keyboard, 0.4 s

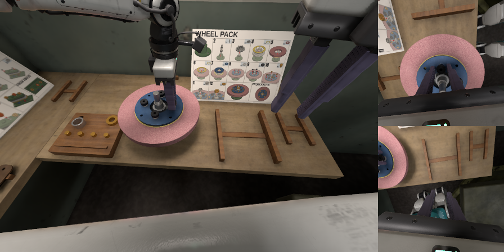R 188 182 176, 0 100 0, 94 0 -33, 35. L -59 334 346, 0 100 0, -3 0 -100, 35. Base. Head -5 54. Camera 485, 0 81 59, 100 0 0

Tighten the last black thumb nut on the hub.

L> x35
